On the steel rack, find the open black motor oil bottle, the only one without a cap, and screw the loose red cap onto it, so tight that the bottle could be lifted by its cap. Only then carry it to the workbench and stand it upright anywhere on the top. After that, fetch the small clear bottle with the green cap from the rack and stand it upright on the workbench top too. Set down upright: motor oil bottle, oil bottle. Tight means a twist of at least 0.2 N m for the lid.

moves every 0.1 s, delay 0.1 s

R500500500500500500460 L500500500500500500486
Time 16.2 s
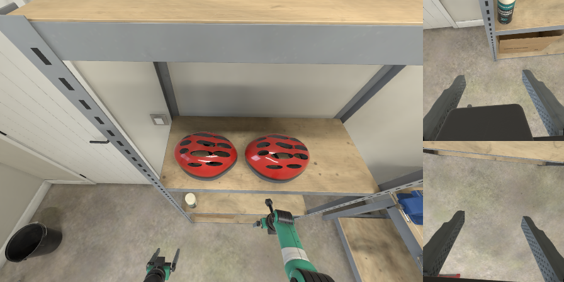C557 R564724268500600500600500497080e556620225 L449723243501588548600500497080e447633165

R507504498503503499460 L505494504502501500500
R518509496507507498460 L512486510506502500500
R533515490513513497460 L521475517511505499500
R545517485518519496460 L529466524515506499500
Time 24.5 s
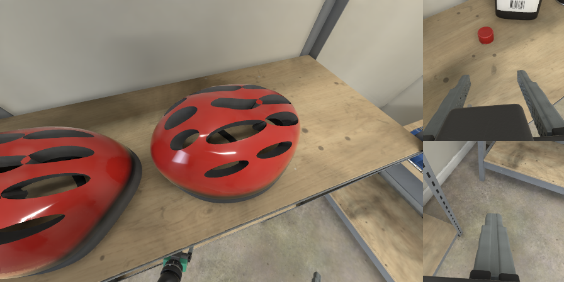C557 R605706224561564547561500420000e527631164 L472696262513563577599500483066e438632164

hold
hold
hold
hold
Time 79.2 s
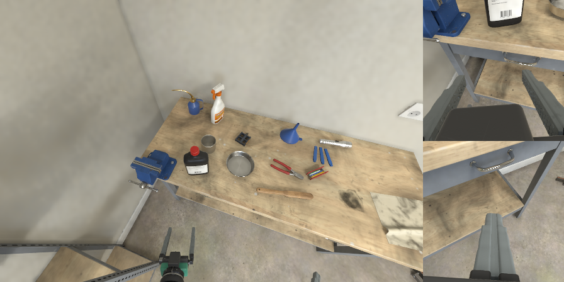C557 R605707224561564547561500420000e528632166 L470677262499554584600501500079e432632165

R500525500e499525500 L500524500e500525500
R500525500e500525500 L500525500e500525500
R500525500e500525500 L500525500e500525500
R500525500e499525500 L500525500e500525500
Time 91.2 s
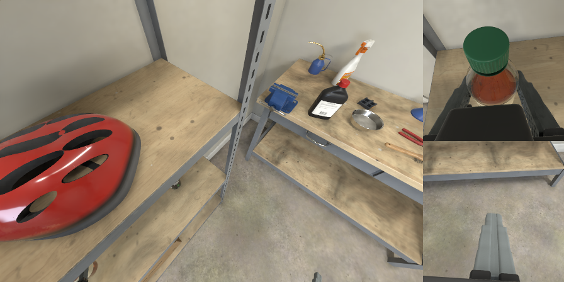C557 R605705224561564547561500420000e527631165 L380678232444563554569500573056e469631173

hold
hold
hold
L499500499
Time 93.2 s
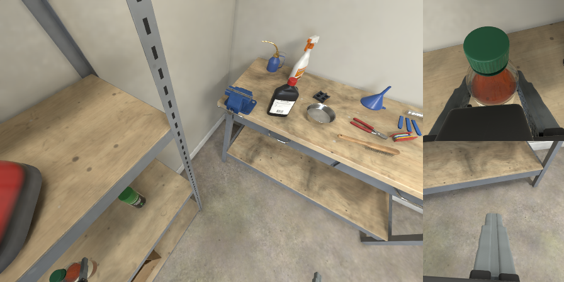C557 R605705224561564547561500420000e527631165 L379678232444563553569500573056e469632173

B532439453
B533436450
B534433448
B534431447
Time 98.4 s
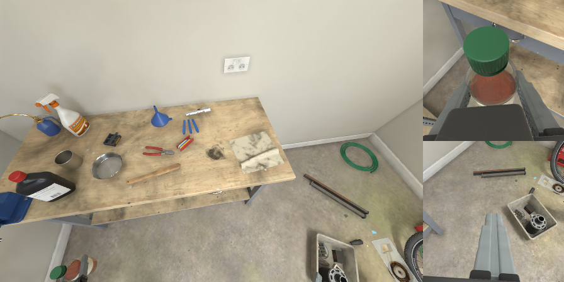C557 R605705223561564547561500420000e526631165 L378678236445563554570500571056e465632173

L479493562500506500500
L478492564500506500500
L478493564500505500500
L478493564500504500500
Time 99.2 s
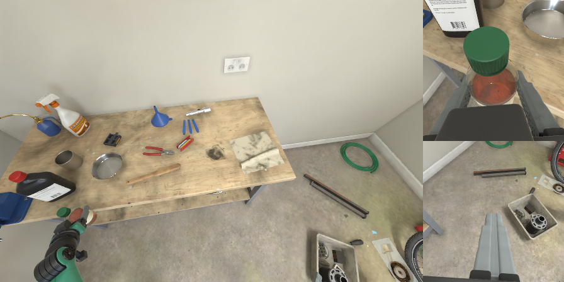C557 R605705224561564547561500420000e527631165 L364674276451563560577500563056e434633197

L480495555
R500500500 L483498547500501500500
L489506532
L494513518
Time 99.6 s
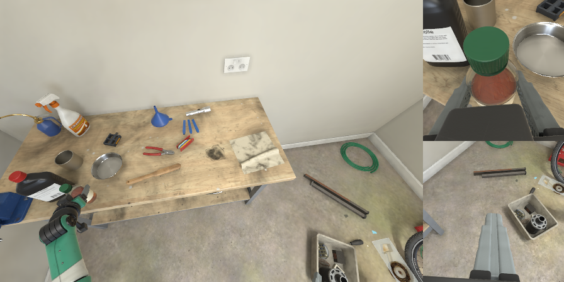C557 R605705224561564547561500420000e527631165 L356672299452563561578500562056e423624214

L498513506
hold
L499502499
L499500499
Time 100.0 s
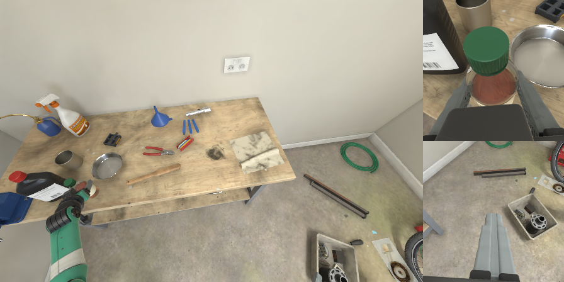C557 R605705224561564547561500420000e527631165 L355676304452563561579500562056e420620219

hold
hold
hold
hold
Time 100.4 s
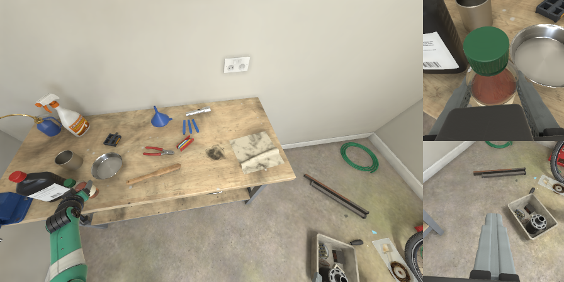C557 R605705224561564547561500420000e527631165 L354676304452563561579500562056e420620219

L499499500
hold
hold
L499501500
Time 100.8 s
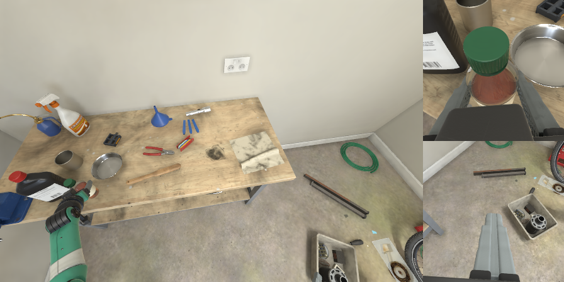C557 R605705224561564547561500420000e527631165 L354676304452563561579500562056e420619219

L499503500
L499504500
L500505500
L500505500
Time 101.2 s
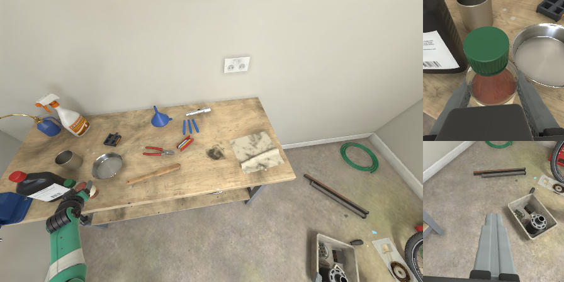C557 R605705224561564547561500420000e527631165 L354677304452563561579500562056e419619220

L500506500
L500506500
L501500499
L501499499
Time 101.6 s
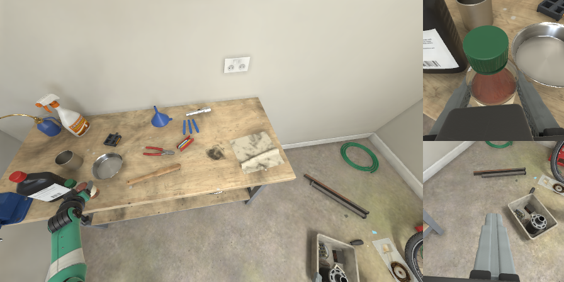C557 R605705224561564547561500420000e527631165 L354678304452562562579500562055e419619220

hold
hold
hold
hold
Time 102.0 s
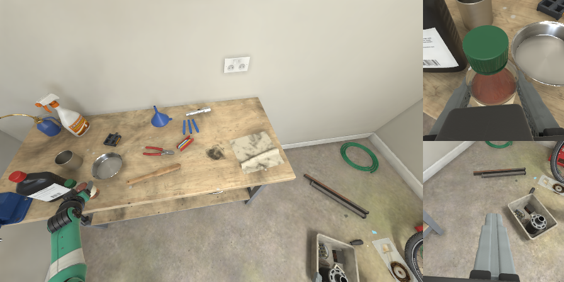C557 R605705224561564547561500420000e527631165 L354678304452563561579500562056e419619220

L499500500500500500524
hold
hold
hold
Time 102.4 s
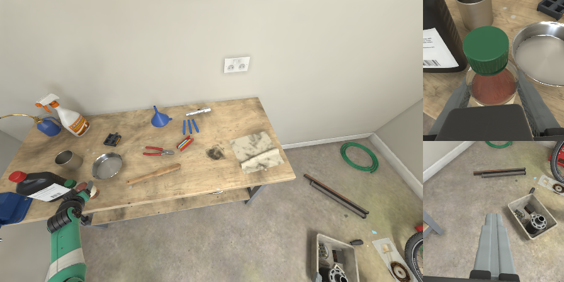C557 R605705224561564547561500420000e527631165 L354678304452563561579500562064e419619220

hold
hold
L503500497
L509498488
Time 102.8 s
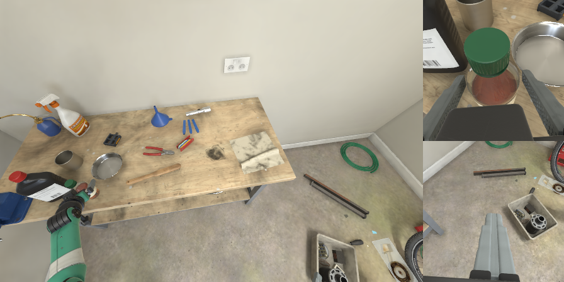C557 R605705224561564547561500420000e527631165 L354678304452563561579500562080e419619220

L518495477
L527493465
L533490458501500501500
L536489455
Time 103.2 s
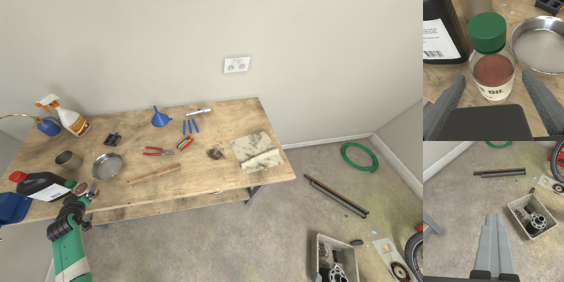C557 R605705223561564547560500420000e527631165 L359676297452563561579500562080e425626212

L535488457502500502500
L531489462502500502500
L526491468503500502500
L520493475
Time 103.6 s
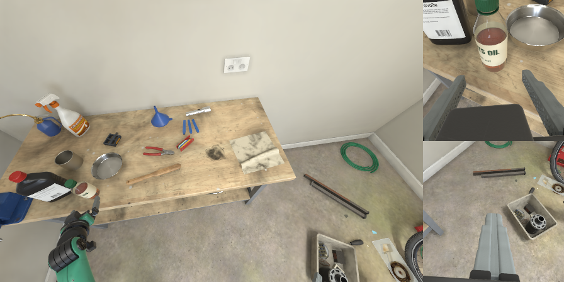C557 R605705223561564547560500420000e527631165 L371672282451561562579500562080e438633195

L515495482502500501500
L508496490
hold
hold
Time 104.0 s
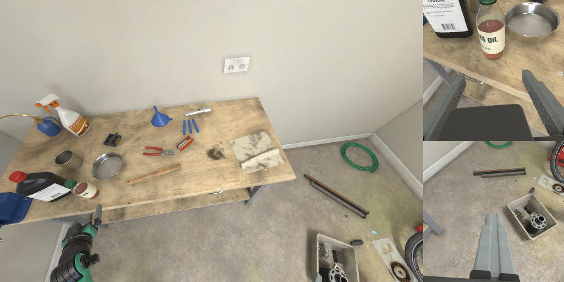C557 R605705223561564547560500420000e527631165 L377670274450559563578500562080e444635187

hold
hold
hold
L500500500
hold
L501501500
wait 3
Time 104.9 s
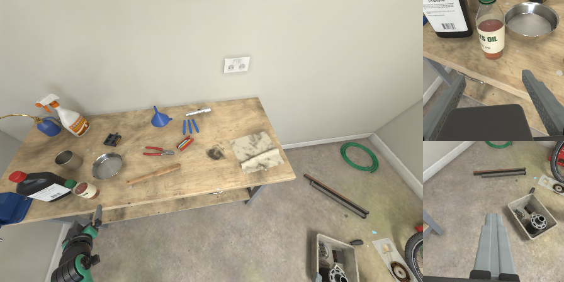C557 R605705224561564547561500420000e527631165 L377670274450559563579500562080e445635187

hold
hold
hold
hold
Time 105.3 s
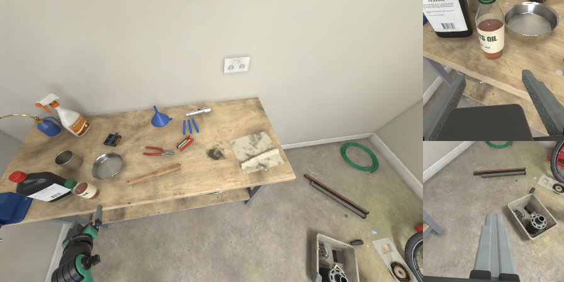C557 R605705224561564547561500420000e527631165 L377670274450559563579500562080e445635187

hold
hold
hold
hold
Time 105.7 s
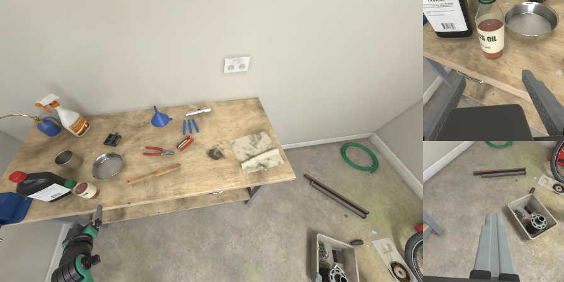C557 R605705224561564547561500420000e527631165 L377670274450559563579500562080e445635187

done
